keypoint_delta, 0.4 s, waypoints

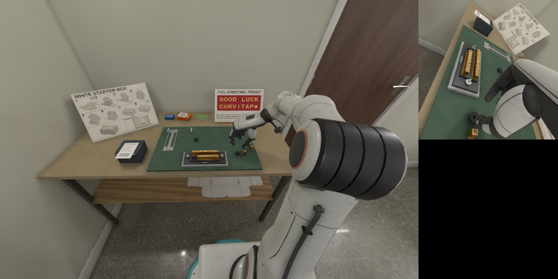R 158 496 553, -7 100 5, -95 -8 29, 18, tips 21 39 176, 22 95 178, 9 61 105, -14 57 94, -30 55 85. Base. Head -3 40. Camera 590, 0 64 77, 100 0 0

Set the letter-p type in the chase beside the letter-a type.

R546519518502499498498500477t500500500i500500500m500500500r500500499l500501499 B500500500
